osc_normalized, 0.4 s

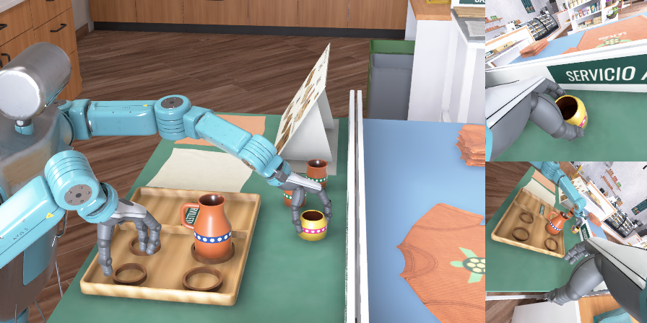R 504 -361 214, 0 0 -100, 50 87 0, 72, tips 15 3 124, 21 90 125, 4 90 125. L 804 104 32, 22 -26 -94, -77 -64 0, 62, tips 15 -8 125, 21 -84 125, 4 -85 125. Base. Camera 851 -1313 866, -14 89 -43, 99 14 -1

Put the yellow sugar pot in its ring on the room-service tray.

[0.000, 0.000, 0.000, 0.000, 0.000, 0.000, -0.51, 0.000, 0.000, 0.000, 0.000, 0.000, 0.000, 0.000, 0.000, 0.000, -0.010, -0.013, 0.181, 0.000, 0.000, 0.000, 0.03, 0.000, 0.000, 0.000, 0.000, 0.000, 0.000, 0.000, 0.000, 0.000, 0.000, 0.000, 0.000]
